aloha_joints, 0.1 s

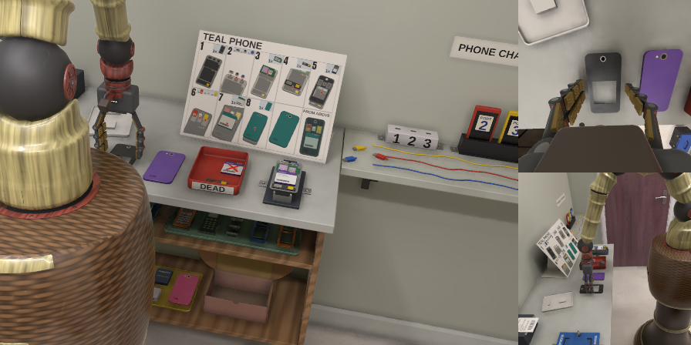R joints -10 28 43 88 -1 20 8, 544 88 32, 1 0 -100, 5 -100 0, 85. Torso joints 373. Base. Camera -696 -459 831, 84 12 -53, 20 -98 9
[-0.170, 0.489, 0.751, 1.542, -0.013, 0.349, 0.136, 0.65, 0.373, 0.000, 0.000, 0.000]

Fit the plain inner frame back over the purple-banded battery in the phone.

[-0.166, 0.507, 0.752, 1.532, 0.010, 0.345, 0.115, 0.50, 0.373, 0.000, 0.000, 0.000]
